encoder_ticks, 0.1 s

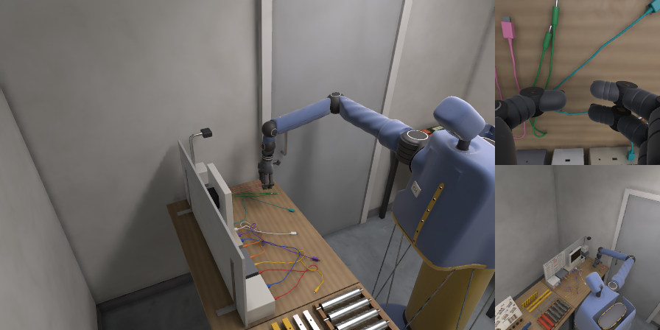R joints 90 78 -98 100 -76 -2 14, 666 -652 126, 10 3 -99, -13 99 1, 25, tips 0 -24 158, 15 23 160, -15 24 159. Torso joints 742. Base. Camera 1003 972 1389, -12 -82 -56, -99 17 -3
3077,2938,933,3182,1178,2021,2202,25,0,-24,158,15,23,160,-15,24,159,742,0,0,2048

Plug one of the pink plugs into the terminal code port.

3060,2949,945,3177,1183,2008,2369,26,0,-24,158,15,23,160,-15,24,160,742,0,0,2048
